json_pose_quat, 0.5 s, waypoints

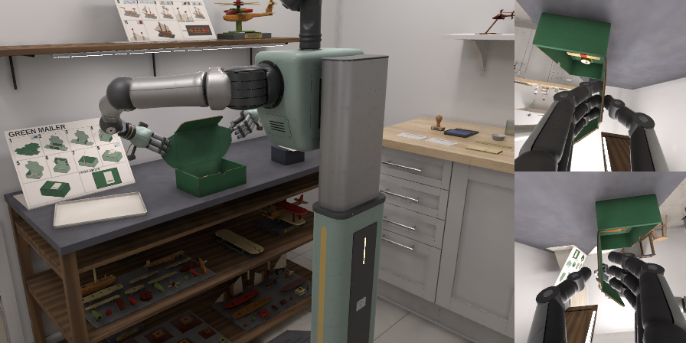R 652 -194 984, -2 85 -53, -100 0 4, 25, tips 0 -23 144, 23 20 146, 0 20 147, -23 20 146. L 649 161 976, -5 -85 -53, 100 0 -9, 0, tips 0 11 145, 23 -4 147, 0 -4 147, -23 -6 145. Base. Camera -849 1020 1423, 71 -63 -31, -67 -74 -1
{"right": {"position": [0.652, -0.194, 0.984], "rotation": [0.331, -0.614, 0.623, 0.355], "gripper": 0.025, "thumb": [0.000, -0.023, 0.144], "index": [0.023, 0.020, 0.146], "middle": [0.000, 0.020, 0.147], "ring": [-0.023, 0.020, 0.146]}, "left": {"position": [0.649, 0.161, 0.976], "rotation": [0.314, 0.604, 0.632, -0.370], "gripper": 0.000, "thumb": [0.000, 0.011, 0.145], "index": [0.023, -0.004, 0.147], "middle": [0.000, -0.004, 0.147], "ring": [-0.023, -0.006, 0.145]}, "base": [0.000, 0.000, 0.000]}

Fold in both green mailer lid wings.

{"right": {"position": [0.652, -0.164, 0.976], "rotation": [0.332, -0.613, 0.623, 0.354], "gripper": 0.010, "thumb": [0.000, -0.017, 0.144], "index": [0.023, 0.012, 0.146], "middle": [0.000, 0.011, 0.147], "ring": [-0.023, 0.012, 0.146]}, "left": {"position": [0.649, 0.161, 0.975], "rotation": [0.314, 0.604, 0.632, -0.371], "thumb": [0.000, -0.001, 0.139], "index": [0.023, 0.003, 0.144], "middle": [0.000, 0.004, 0.143], "ring": [-0.023, -0.002, 0.143]}}
